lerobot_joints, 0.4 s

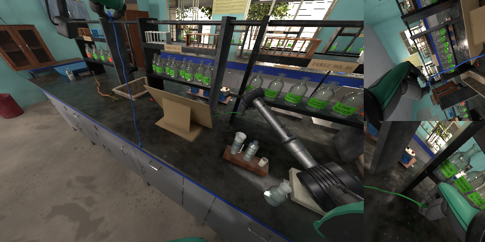R joints 37 39 -18 86 8 -79 45, 600 -430 162, 12 -17 -98, 78 -59 19, 0, tips 15 36 124, 16 57 125, 7 45 63, -11 43 56, -22 42 51. L joints 87 33 -42 101 47 -76 -45, 586 128 572, 88 32 -34, -34 94 0, 1, tips 15 -35 124, 16 -58 125, 7 -45 64, -10 -42 57, -22 -42 52. Torso joints 369. Base. Head -8 38. Camera 96 -12 558, 77 -11 -63, -14 -99 0
{"right_j1.pos": 36.7, "right_j2.pos": 38.9, "right_j3.pos": -18.4, "right_j4.pos": 86.5, "right_j5.pos": 7.9, "right_j6.pos": -79.3, "right_j7.pos": 45.3, "right_grip.pos": 0, "right_thumb_x.pos": 14.6, "right_thumb_y.pos": 35.7, "right_thumb_z.pos": 124.3, "right_index_x.pos": 15.9, "right_index_y.pos": 57.1, "right_index_z.pos": 125.3, "right_middle_x.pos": 6.6, "right_middle_y.pos": 45.1, "right_middle_z.pos": 62.7, "right_ring_x.pos": -10.5, "right_ring_y.pos": 43.2, "right_ring_z.pos": 55.7, "right_little_x.pos": -22.2, "right_little_y.pos": 41.8, "right_little_z.pos": 50.9, "left_j1.pos": 87.0, "left_j2.pos": 33.5, "left_j3.pos": -41.6, "left_j4.pos": 100.9, "left_j5.pos": 47.3, "left_j6.pos": -76.1, "left_j7.pos": -44.6, "left_grip.pos": 1, "left_thumb_x.pos": 15.3, "left_thumb_y.pos": -34.9, "left_thumb_z.pos": 124.0, "left_index_x.pos": 15.9, "left_index_y.pos": -57.5, "left_index_z.pos": 125.4, "left_middle_x.pos": 6.8, "left_middle_y.pos": -45.1, "left_middle_z.pos": 63.9, "left_ring_x.pos": -10.0, "left_ring_y.pos": -42.2, "left_ring_z.pos": 57.3, "left_little_x.pos": -21.8, "left_little_y.pos": -41.6, "left_little_z.pos": 51.8, "t1.pos": 369.0, "forward.pos": 0.0, "left.pos": 0.0, "turn_left.pos": 0.0, "pan.pos": -8.0, "tilt.pos": 37.9}

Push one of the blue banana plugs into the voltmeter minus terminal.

{"right_j1.pos": 35.6, "right_j2.pos": 45.7, "right_j3.pos": -15.2, "right_j4.pos": 100.3, "right_j5.pos": 7.3, "right_j6.pos": -79.2, "right_j7.pos": 45.3, "right_grip.pos": 0, "right_thumb_x.pos": 16.6, "right_thumb_y.pos": 51.3, "right_thumb_z.pos": 119.1, "right_index_x.pos": 18.3, "right_index_y.pos": 42.3, "right_index_z.pos": 119.4, "right_middle_x.pos": 6.5, "right_middle_y.pos": 45.1, "right_middle_z.pos": 63.0, "right_ring_x.pos": -10.3, "right_ring_y.pos": 42.8, "right_ring_z.pos": 55.7, "right_little_x.pos": -21.5, "right_little_y.pos": 41.0, "right_little_z.pos": 51.6, "left_j1.pos": 87.0, "left_j2.pos": 33.5, "left_j3.pos": -41.6, "left_j4.pos": 100.9, "left_j5.pos": 47.3, "left_j6.pos": -76.1, "left_j7.pos": -44.6, "left_grip.pos": 0, "left_thumb_x.pos": 16.1, "left_thumb_y.pos": -42.2, "left_thumb_z.pos": 122.0, "left_index_x.pos": 17.0, "left_index_y.pos": -50.8, "left_index_z.pos": 123.2, "left_middle_x.pos": 6.6, "left_middle_y.pos": -45.1, "left_middle_z.pos": 63.3, "left_ring_x.pos": -10.0, "left_ring_y.pos": -42.2, "left_ring_z.pos": 57.2, "left_little_x.pos": -21.3, "left_little_y.pos": -41.3, "left_little_z.pos": 51.3, "t1.pos": 369.0, "forward.pos": 0.0, "left.pos": -0.1, "turn_left.pos": 0.0, "pan.pos": -7.9, "tilt.pos": 37.9}
